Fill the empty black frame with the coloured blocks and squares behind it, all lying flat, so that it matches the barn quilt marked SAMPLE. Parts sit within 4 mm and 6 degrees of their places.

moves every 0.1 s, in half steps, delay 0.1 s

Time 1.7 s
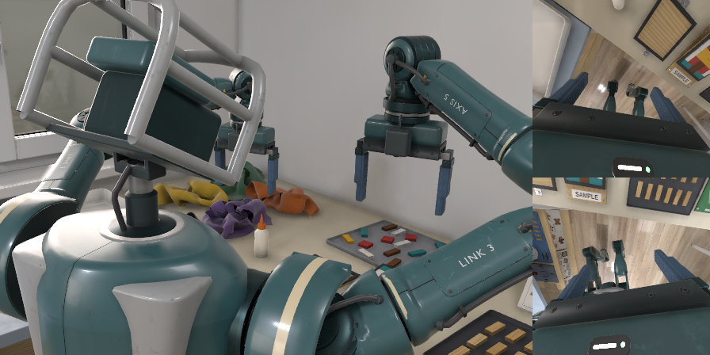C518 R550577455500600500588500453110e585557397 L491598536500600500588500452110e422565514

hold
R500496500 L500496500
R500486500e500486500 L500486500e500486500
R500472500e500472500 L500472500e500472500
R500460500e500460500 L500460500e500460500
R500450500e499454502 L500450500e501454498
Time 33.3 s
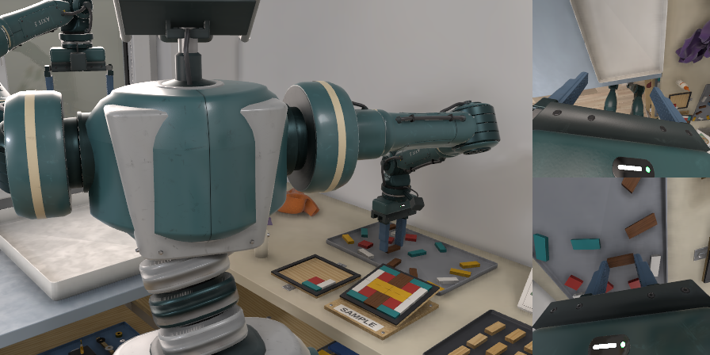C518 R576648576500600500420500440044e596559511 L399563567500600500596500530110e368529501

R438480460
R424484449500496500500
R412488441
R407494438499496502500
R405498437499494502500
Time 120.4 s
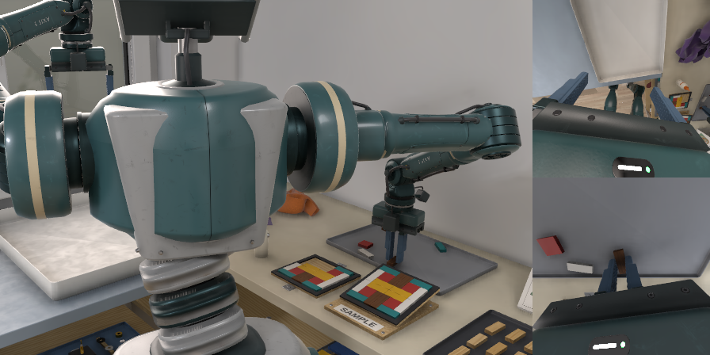C518 R576649562500600500579500438016e600558499 L399563567500600500596500530110e368529501

R431480485500510500500
R414484483500512500500
R402492478497512501500
R398500478499512502500
R404506479500512500500
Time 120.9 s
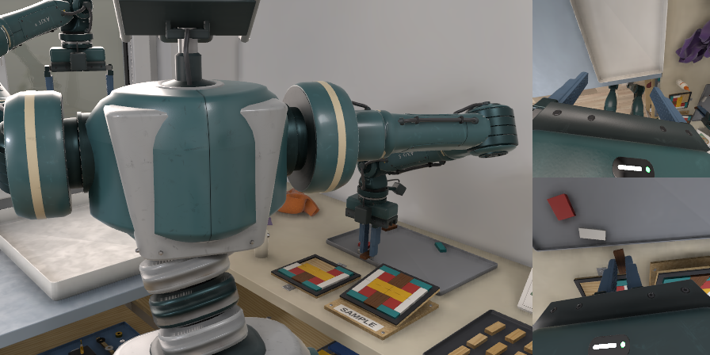C518 R555645557500600500572500431016e599559505 L399563567500600500596500530110e368529501

R418510483500510500500
R440514486500508500500
R462514490
R482508495499502502500
hold
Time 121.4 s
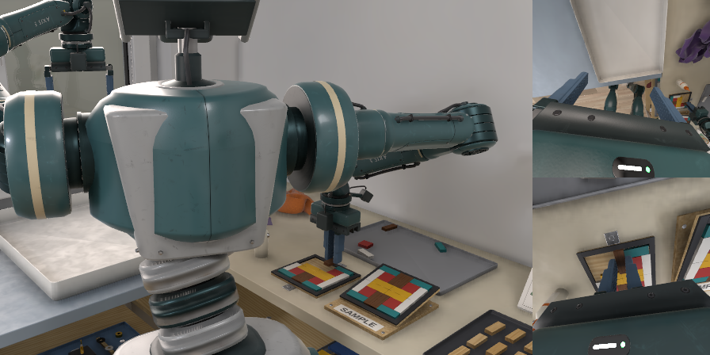C518 R538648553500600500567500426016e595561515 L399563567500600500596500530110e368529501

hold
R500500500
R500502500
R500510500
R500516500
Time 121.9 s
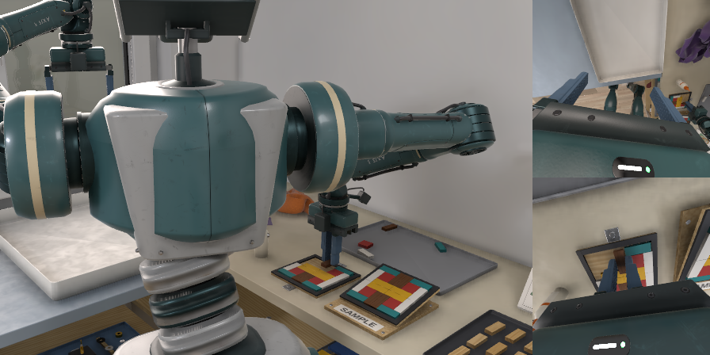C518 R538649553500600499567500426016e595561515 L399563567500600500596500530110e368529501

R497512498
R496506495
R499504494
R500504496500502500500
R502504497
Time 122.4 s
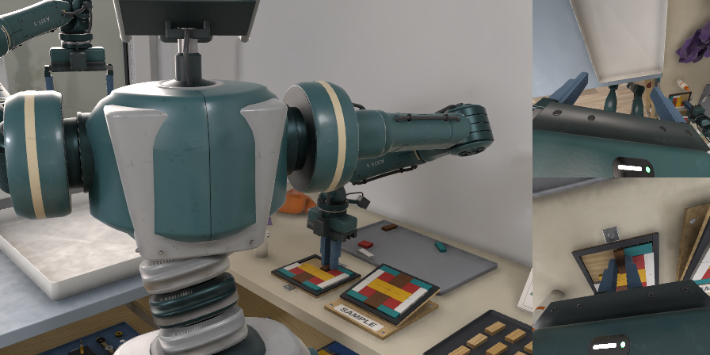C518 R537651552500600500567500426016e594561516 L399563567500600500596500530110e368529501

R502502497500500500510
R502502497500500500506
hold
hold
R501498503
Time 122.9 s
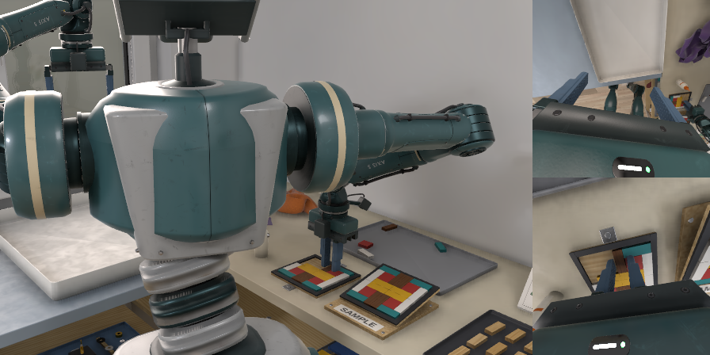C518 R537651552500600500566500425022e594561515 L399563567500600500596500530110e368529501

R499490502
R502482504500500500506
R514476516501500498500
R525476535
R539482554502502497500
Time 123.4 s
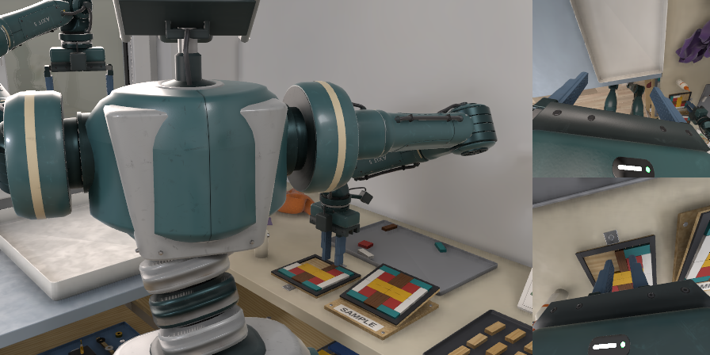C518 R540647555501600500566500425028e595560514 L399563567500600500596500530110e368529501

R548486566503504495500
R556492576505504496500
R557494582505504496500
R560496584504504493500e491496525
R560498584504504493500e484494532
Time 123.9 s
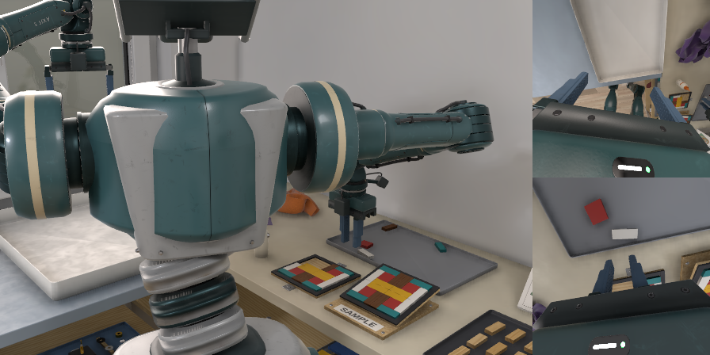C518 R555644576505600503564499423028e594560517 L399563567500600500596500530110e368529501

R560500584505504496500
R560502581505502496500
R560502581504502493500
R560500581504504493500
R560502584506504494500
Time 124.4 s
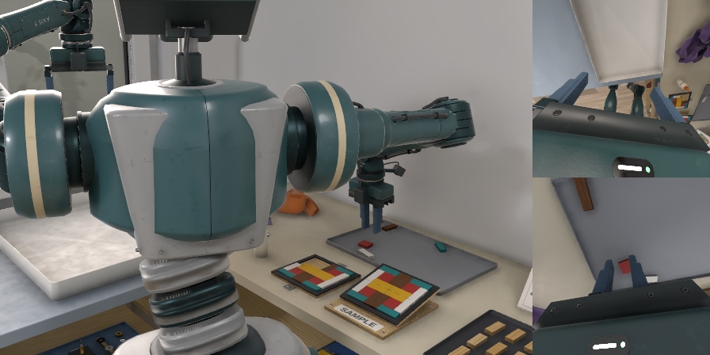C518 R571644598510599507561499421028e587561527 L399563567500600500596500530110e368529501

R560506581506504494500
R554510575506504494500
R547512563
R534512548502502497500
R523512531
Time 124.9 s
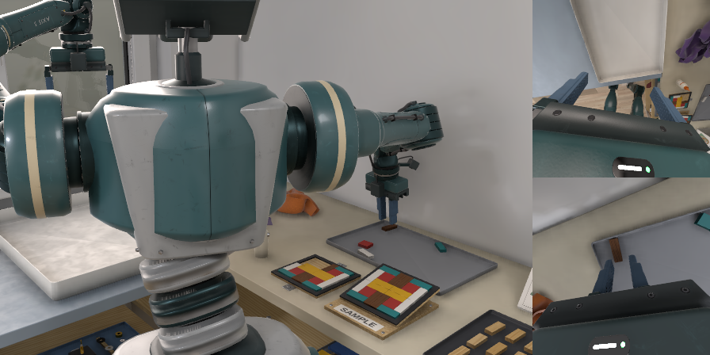C518 R584647616513599509559500419028e575566540 L399563567500600500596500530110e368529501

R512510515502500497500
R504504505
hold
hold
R502510501
R503520502500502500500
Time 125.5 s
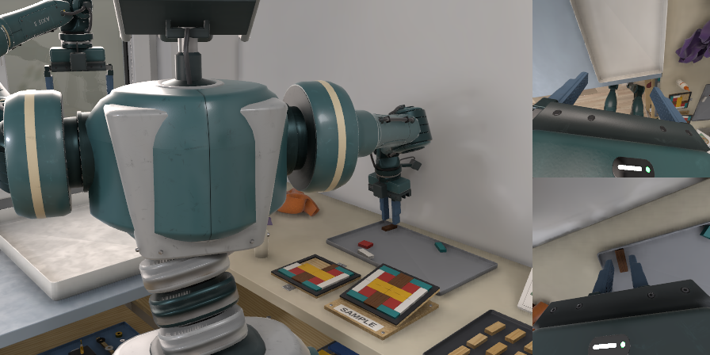C518 R585648618514598510559500419028e573568542 L399563567500600500596500530110e368529501

R502520501
R499512502
R499506502
hold
R500500500
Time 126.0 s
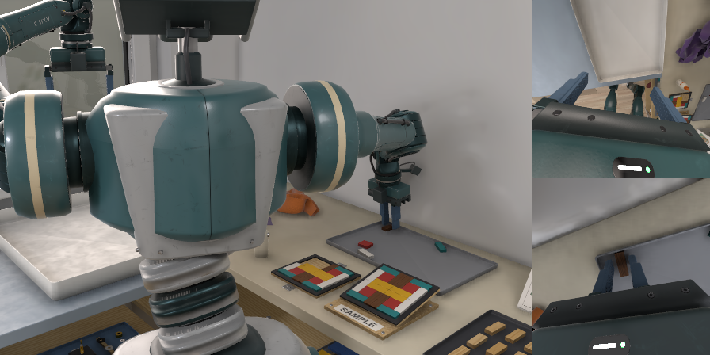C518 R585652618514598510558500419028e571570543 L399563567500600500596500530110e368529501

R500500500500500500485
hold
R500500500
hold
R500498500
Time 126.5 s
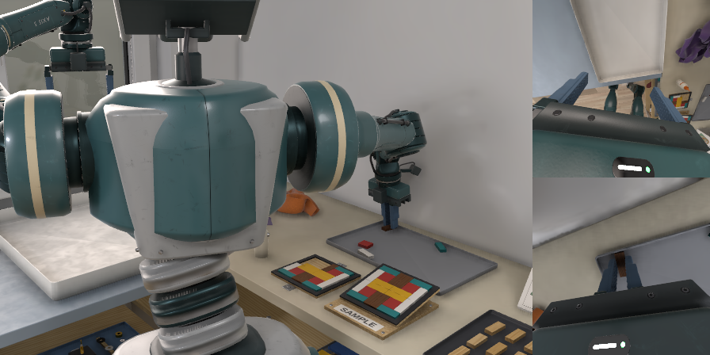C518 R585652618514598510558500419016e571570543 L399563567500600500596500530110e368529501

R500488500
R498478496
R484474480500498500500
R470476462
R454480442500498500500
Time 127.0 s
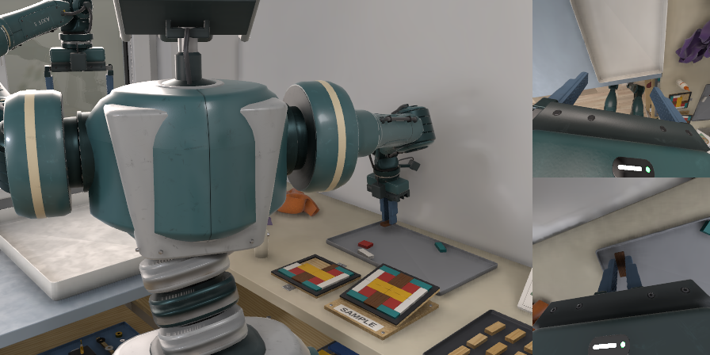C518 R582647614514598510559500419016e578565538 L399563567500600500596500530110e368529501

R442484427499496502500
R431488418499494502500
R427494413
R427498410500496500500
R427498410499496502500
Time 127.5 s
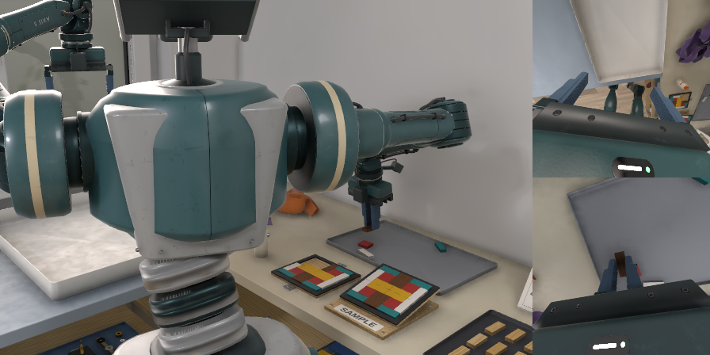C518 R565644593514598512562501421016e590560524 L399563567500600500596500530110e368529501

R427500410497496501500
R426502412497496501500
R427506410498494499500
R428508412500494500500e501498498
R435510420
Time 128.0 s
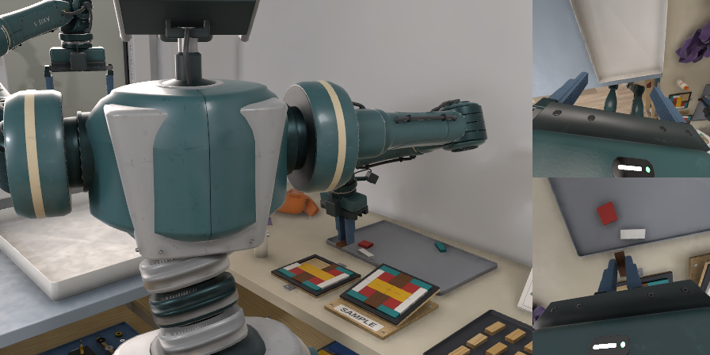C518 R546644569514598512565500424016e593560519 L399563567500600500596500530110e368529501

R443512433499496502500
R458516450
R473514468
R486508484
R496502495
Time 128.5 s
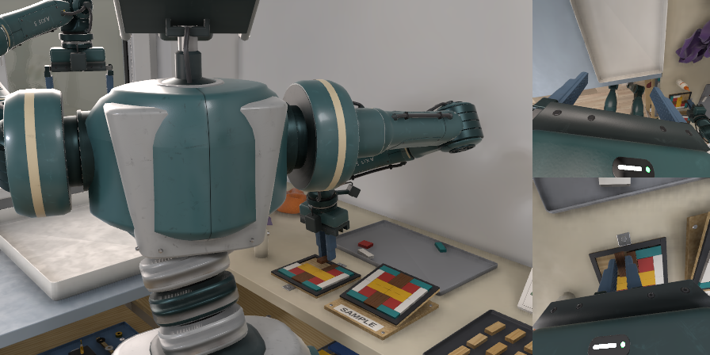C518 R536647557513598512567500425016e591561522 L399563567500600500596500530110e368529501

hold
hold
R500510500
R500518500
R498514496
R496506495
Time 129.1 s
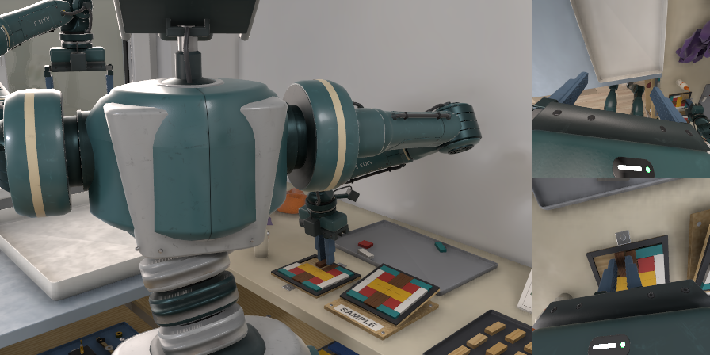C518 R535650557513599512567500425016e591562522 L399563567500600500596500530110e368529501

R499504494
R502504497
R502504497
R502502497500500500506
hold
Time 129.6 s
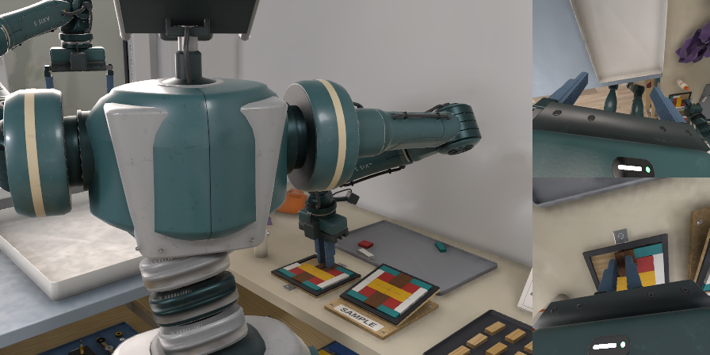C518 R535651556513598512567500425017e591562522 L399563567500600500596500530110e368529501

hold
hold
R500498500
R500490500
R502482504500498500518
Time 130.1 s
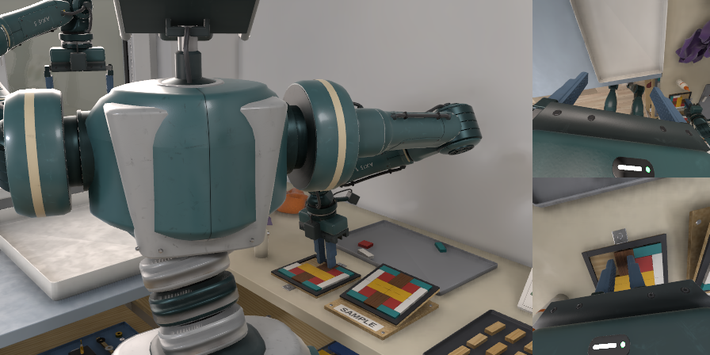C518 R536650556513599512567500425022e591562522 L399563567500600500596500530110e368529501

R512478515499498502500
R524478529496498502500
R539482544494496506500
R548488555494494506500
R555494563493494507500
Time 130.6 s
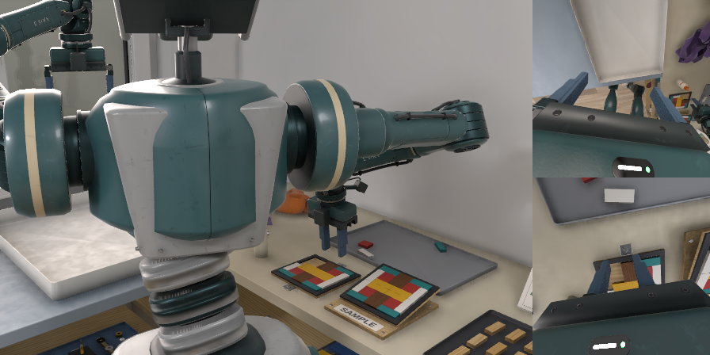C518 R543645564509599509569500428040e594560517 L399563567500600500596500530110e368529501

R557500567493492507500
R560502569493492507500
R559506568493494507500
R553510562494494506500
R545512552495494504500e486500526
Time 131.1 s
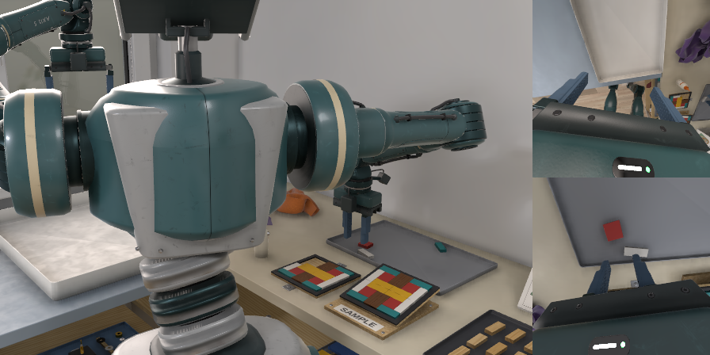C518 R558646582502600502573500432040e592560521 L399563567500600500596500530110e368529501

R533514538497496505500e486498526
R523512527498498503500
R513508513500498500500
hold
hold
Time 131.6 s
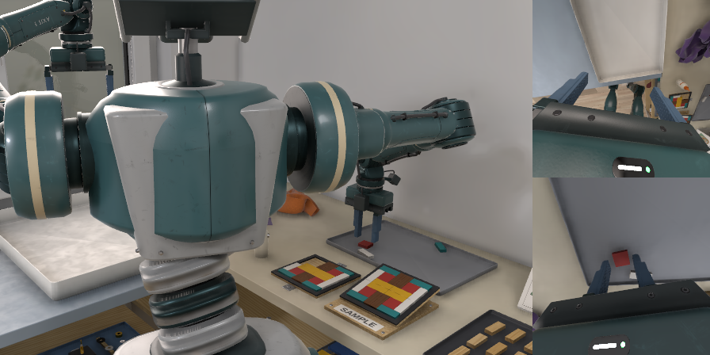C518 R564648589500600500575500434040e589560525 L399563567500600500596500530110e368529501

hold
hold
hold
R499500497
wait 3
R502510501
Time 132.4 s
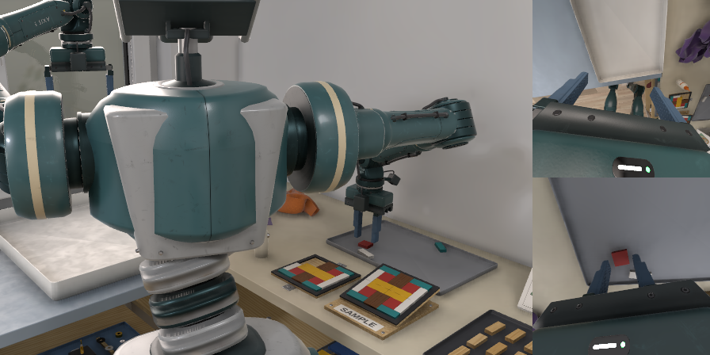C518 R564649588500600500575500434040e589560525 L399563567500600500596500530110e368529501

R502518501
R502518501
R501512503
R500506500
hold
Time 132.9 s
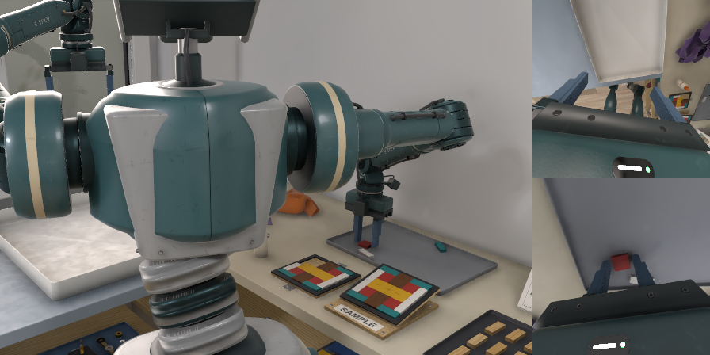C518 R564652589500600500575500434040e588561526 L399563567500600500596500530110e368529501

hold
R500500500500502500485
hold
hold
hold
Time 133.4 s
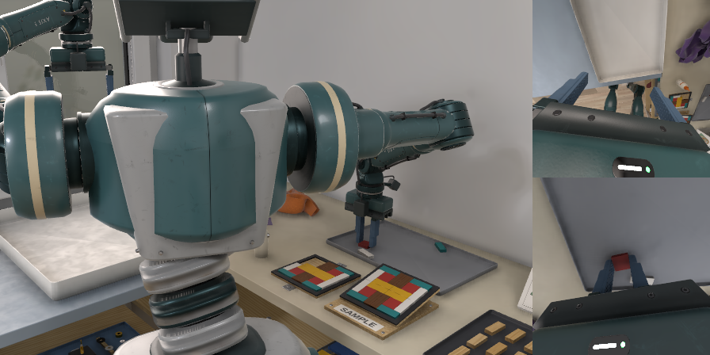C518 R564652588500600500575500433028e588561526 L399563567500600500596500530110e368529501

R500498500
R500488500
R498478499
R484474488
R468474475500502500500
R454478461500504500500
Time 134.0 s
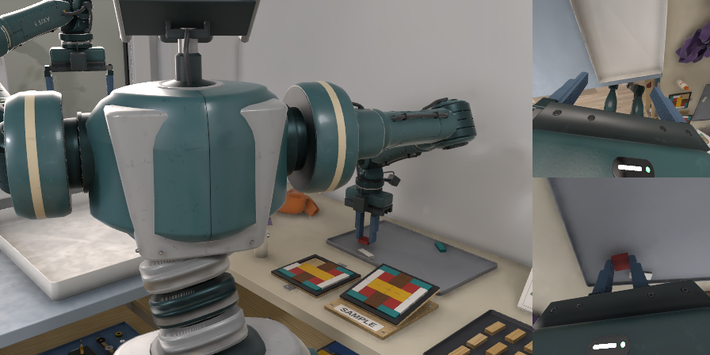C518 R562648587500600500574500433028e590560523 L399563567500600500596500530110e368529501

R442484449499506502500
R432490443499506502500
R429494440498506499500
R427500439498506499500
R427506439499506502500
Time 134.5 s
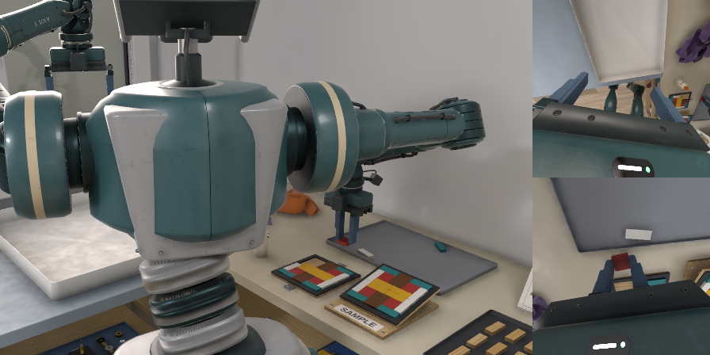C518 R545644572501600500571500429028e592560521 L399563567500600500596500530110e368529501

R436510445499506502500
R445512453500506500500
R459514464500504500500
R473514476500502500500
R488508490
